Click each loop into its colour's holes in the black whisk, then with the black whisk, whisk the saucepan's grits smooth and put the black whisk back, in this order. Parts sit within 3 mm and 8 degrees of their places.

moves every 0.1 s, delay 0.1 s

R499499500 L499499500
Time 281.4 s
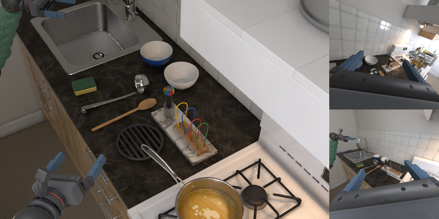C545 R450693407532510594592472472110e369786310 L413698585599507486487491401110e294799615

B500500494
B500500479
B500500464
B500500456
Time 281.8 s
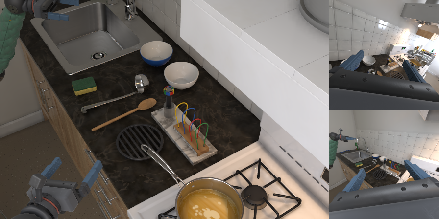C545 R448693400536510593590472468110e365786307 L419698579598507482483491402110e298799615

B500500460
L498498499 B500500476
hold
hold
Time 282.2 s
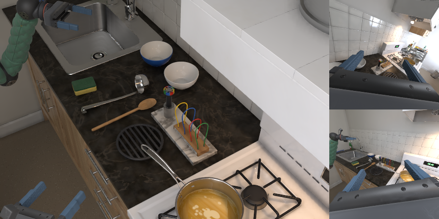C545 R442693383545510589587472459110e349786298 L430698564596507473474491404110e315799611

hold
hold
hold
hold
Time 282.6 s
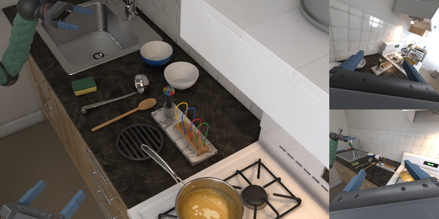C545 R442693383545510589587472459110e348786298 L430698565596507473474491404110e316799611

L500498499502503503496
L502499498503505507486
L506499495503507513500
L510499491502509518490
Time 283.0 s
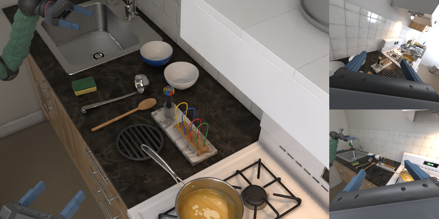C545 R442693383545510589587472459110e349786298 L431698564594515468469492405096e316794615

L513499488500507521500
L515501484497504522490
L518503481495500522500
L521504478493497522489
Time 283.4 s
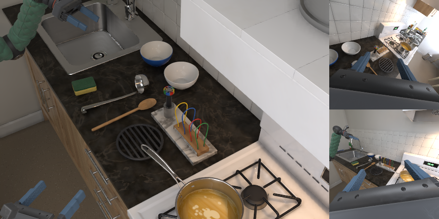C545 R442693383545510589587472459110e349786298 L439699557580545460467477408076e329768629

L524506475492495521500e550477492
L528508472492493520491e556487482
L531510469493492518500e557491476
L532511469495491516492e554494472
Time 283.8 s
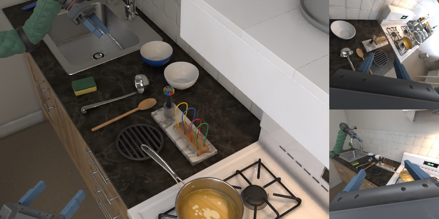C545 R442693383545510589587472460110e349786298 L450703547569561461484461409056e345761626

L534513470497490514500e552496469
L534514471499490511493e547497468
L535516471502490509500
L536516473504490507493
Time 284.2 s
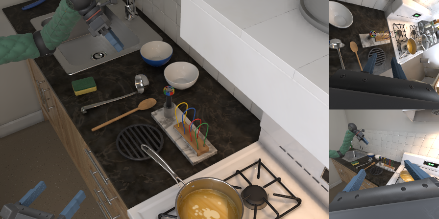C545 R442693383545510589587472460110e348786298 L467711532559575470508457410041e371758611

L536516475506490504500
L537517475508490502494
L537517477510490501500
L537518479512490500495e530486474
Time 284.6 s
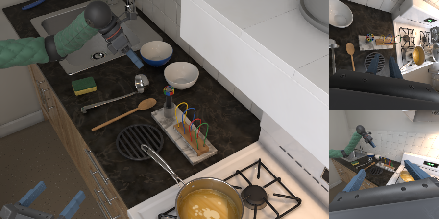C545 R442693383545510589587472459110e348786298 L482718522558580485522467408028e382755602

L534517481514491499500e526479480
L530514484513492498500e522472487
L522510489510494497500e516470494
L514506495507497498500e510476498
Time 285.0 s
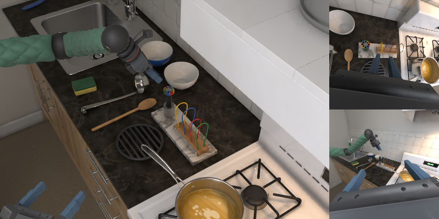C545 R442693383545510589587472459110e348786298 L497725513560580508534484407023e393746593

L506501500503499499500e506488497
L501500501e503497497
hold
hold
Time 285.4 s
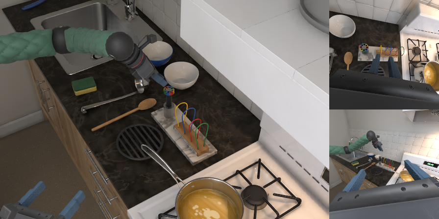C545 R442693383545510589587472460110e348786298 L499726513561578513536488407023e395739594

hold
hold
L498498501
L497497501
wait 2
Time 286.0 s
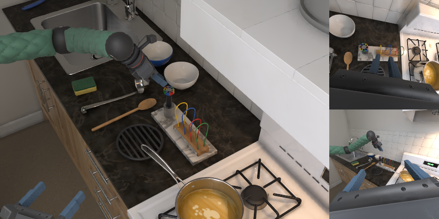C545 R442693383545510589587472459110e348786298 L499726512561578513535488407023e395739594

hold
hold
L500500498
L501501494500501501500e505497495
L502503488500502502500e507492494
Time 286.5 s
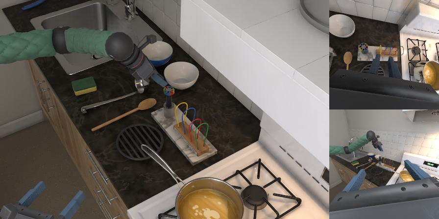C545 R442693383545510589587472459110e348786298 L500727511560579513535488407023e396738593

L502504483499503502500e509489492
L503506479499503503500e511488489
L504508476500504504500e513484487
L505508474500504504500e514480486
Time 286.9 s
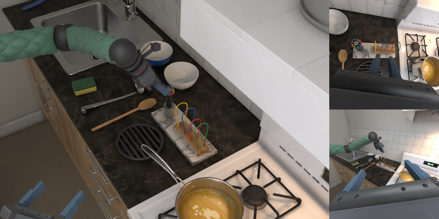C545 R442693383545510589587472459110e348786298 L501729503558581510532489406023e398734592

L504511472499504504500e514477486
L504512472499503505500e514475485
L504513473500503506500e514472484
L504513476500502506500e515469481
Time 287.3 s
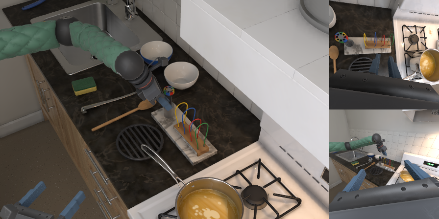C545 R442693383545510589587472459110e348786298 L504735491552585507528491404023e404723587

L505513478500501506500e513467482
L505512482500500506500e513466480
Re501500502 L506512488500499506500e511465481
L506510493500498505500e510464480
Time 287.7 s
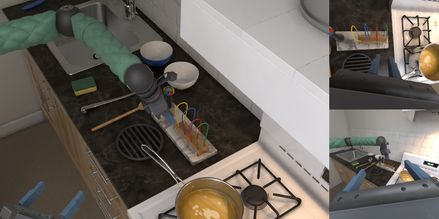C545 R442693383545510589587472459110e348786298 L507742481544590507528494404023e408708581

L508508498500496504500e509465479
L509504502500495504500e506465481
L510501507501494503500e505465480
L510499512501494502500e504468481
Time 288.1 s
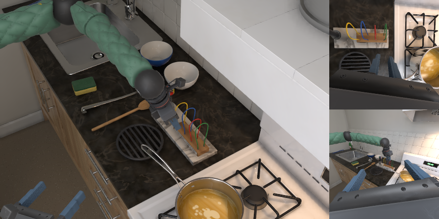C545 R442693383545510589587472459110e348785298 L511745481538592511534497406023e410691575

L510497514500494502500e503470481
L511494516500493501500e502472482
L511492517500493500500e502476482
L510491517500493499500e502479483
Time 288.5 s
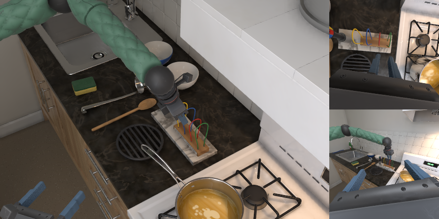C545 R442693383545510589587472459110e348786298 L517744487534593515544499410023e409672569

L509490517500494499500e501483485
L507490515500495499500e502487486
L505491512500496499500e503492487
L503493509500497500500e504496488
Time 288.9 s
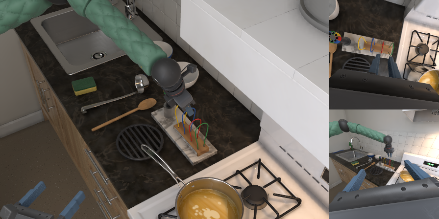C545 R442693383545510589587472459110e348786298 L521741493534592518551498414023e408663566

L502495507500498500500
hold
hold
hold
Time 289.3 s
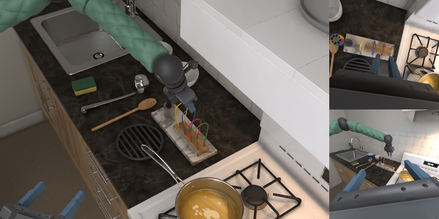C545 R442693383545510589587472459110e348786298 L522740495534592519553498415023e407662565

L500503502
L502510503
L504518505
L506523506501500500500
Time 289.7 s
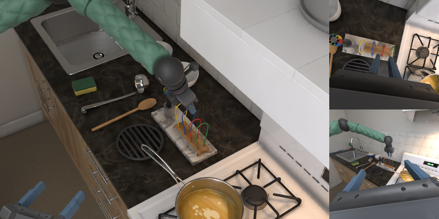C545 R442693383545510589587472460110e348786298 L523743495534592519553498415023e408663565

L507524506
L506520506
L505516505
L504513504
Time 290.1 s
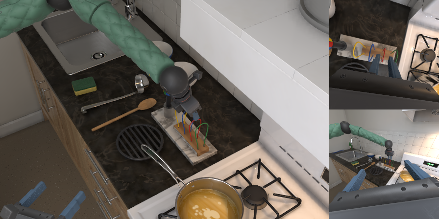C545 R442693383545510589587472459110e348786298 L526753498533592520553499415023e410669564

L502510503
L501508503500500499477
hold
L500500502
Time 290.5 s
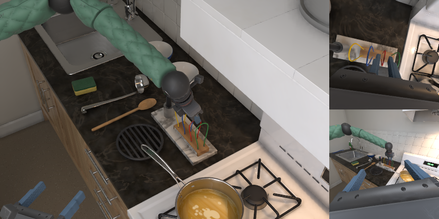C545 R442693383545510589587472459110e348786298 L528758499534592520553499415011e412672564

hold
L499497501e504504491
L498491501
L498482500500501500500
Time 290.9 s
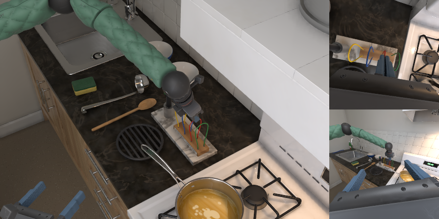C545 R442693383545510589587472460110e348786298 L528758499534592520553499415002e412672564

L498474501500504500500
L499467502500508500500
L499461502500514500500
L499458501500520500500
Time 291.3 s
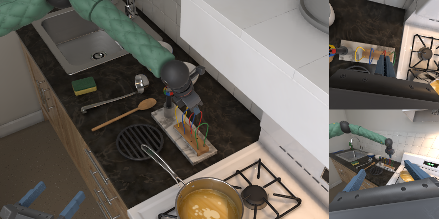C545 R442693383545510589587472460110e348786298 L528744499536592516542499409002e408666567

L499457500500523500500
L499457501500524500500e495496507
L498459501500524500500e496498506
L497462503500524500500e497503508
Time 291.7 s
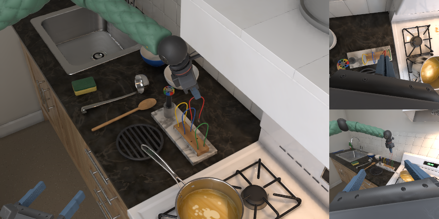C545 R442693383545510589587472460110e348786298 L528728499539592504512499401002e405663572

L492472512500524500500e495507515
L487482520500524500500e490510523
L482490529499524500500e487515530
L478496534500524500500
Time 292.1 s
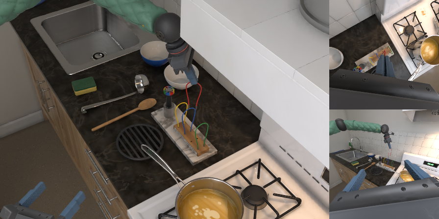C545 R442693383545510589587472460110e348786298 L523718506538592488472500404002e397664586

L476499535500525500500
L477500534500524501500
L478500533500523501500
L477501534500524500500
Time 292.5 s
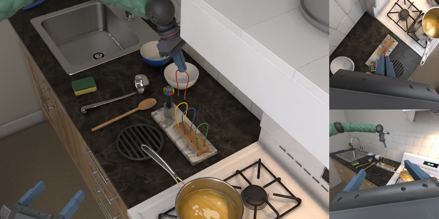C545 R442693383545510589587472459110e348786298 L515718519532592477443500418002e390669598

L477503534500525500500
L478504533500523500500e489516517
L484505524500517500500
L489506515500510500500
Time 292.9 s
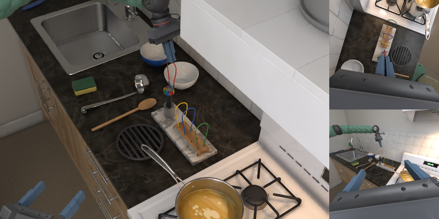C545 R442693383545510589587472460110e348786298 L506719533523592468419500442002e382676610

L494504506501505500500
L498500501
hold
hold
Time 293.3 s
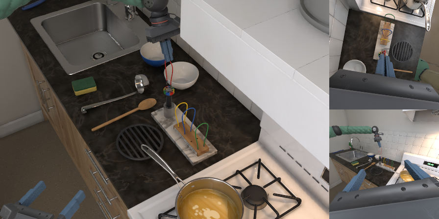C545 R442693383545510589587472460110e348786298 L504721535521592467415500447002e380678612

hold
hold
L499502500499500500500
L499505499498500500500
L499508499
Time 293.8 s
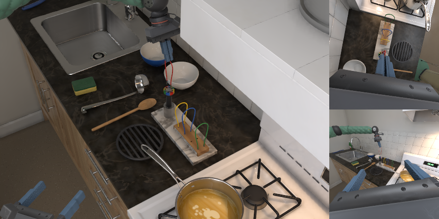C545 R442693383545510589587472460110e348786298 L504722535521592466415500447002e380679613

L498510500
L498512500
L498512501
L499511501
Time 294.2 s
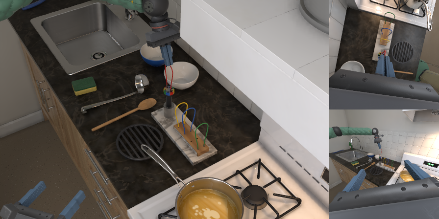C545 R442693383545510589587472460110e348786298 L504727535521592465415499447002e380681613

L499513501
hold
hold
L501509501
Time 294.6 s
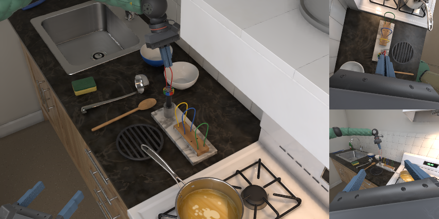C545 R441693383545510589587472459110e348786298 L504727535522591465415500447002e380682613

L500504501
L499500501
L498496501
L497495501
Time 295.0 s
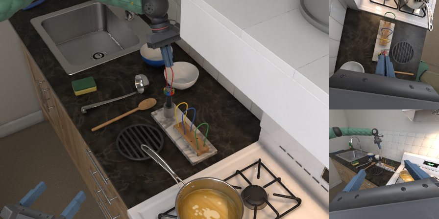C545 R442693383545510589587472459110e348786298 L505727535521591465415499447002e380682613

hold
hold
hold
hold
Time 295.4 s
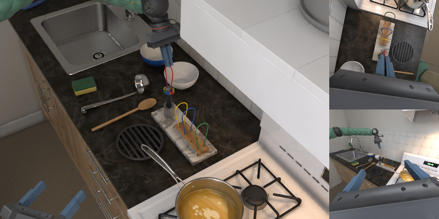C545 R442693383545510589587472459110e348786298 L504726535521592465415499447002e380681613

hold
L499500500
L499501500500499500520
hold
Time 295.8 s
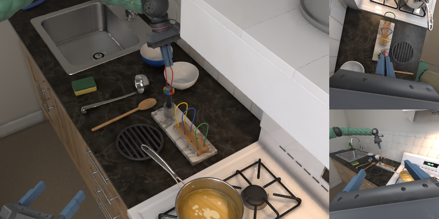C545 R442693383545510589587472460110e348786298 L505727535521592466415499447002e380681613

hold
hold
L498497501
L498491501500499500500
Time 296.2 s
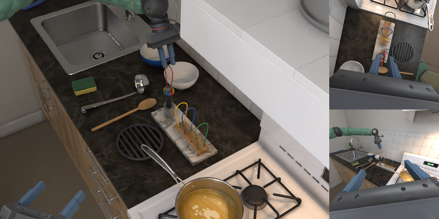C545 R442693383545510589587472460110e348786298 L504727535521592466415499447022e380681613

L499486500500496500500e505493493
L501486493499488499500
L504491485499480499500
L506495481499476500500
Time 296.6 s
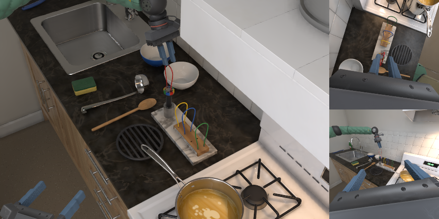C545 R442693383545510589587472460110e348786298 L505722533526591468423499437022e379678613

L506500480499475500500
L505504484499475499500
L504507487500476499500e512489484
L503511489500476500500e513490483
